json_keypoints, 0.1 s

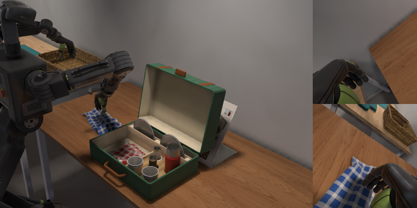R 418 -29 80, -1 1 -100, 18 98 0, 51, tips 15 14 124, 21 79 125, 4 80 126, -13 80 122, -27 82 109. L 445 320 275, 0 1 -100, -100 -1 0, 50, tips 15 -14 124, 21 -79 125, 4 -80 125, -13 -80 121, -28 -82 109. Base. Camera -541 -1508 1021, 60 65 -46, 74 -67 1
{"right": {"points": [418.3, -29.8, 200.5, 411.4, -63.9, 80.3, 423.7, 5.6, 80.6], "thumb": [15.3, 14.0, 124.4], "index": [20.7, 79.3, 125.3], "middle": [4.4, 79.7, 125.8], "ring": [-12.6, 80.0, 121.5], "little": [-27.5, 82.0, 109.3]}, "left": {"points": [444.5, 318.9, 394.7, 409.5, 319.8, 274.7, 479.7, 320.6, 274.8], "thumb": [14.9, -14.3, 124.3], "index": [21.3, -79.3, 125.4], "middle": [3.9, -79.7, 125.0], "ring": [-12.7, -80.1, 121.5], "little": [-27.8, -81.8, 109.4]}, "base": [0.0, 0.0, 0.000]}

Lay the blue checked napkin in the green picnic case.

{"right": {"points": [421.5, -29.4, 181.5, 414.6, -63.6, 61.4, 426.9, 5.9, 61.6], "thumb": [14.9, 14.0, 124.8], "index": [20.6, 79.4, 125.3], "middle": [4.4, 79.9, 125.8], "ring": [-12.7, 80.2, 121.5], "little": [-27.6, 81.4, 109.7]}, "left": {"points": [444.5, 319.0, 394.6, 409.3, 319.9, 274.6, 479.9, 320.6, 274.6], "thumb": [14.9, -14.4, 124.4], "index": [21.5, -79.8, 124.9], "middle": [3.7, -79.8, 125.2], "little": [-27.5, -81.4, 109.2]}, "base": [0.0, -0.1, 0.000]}
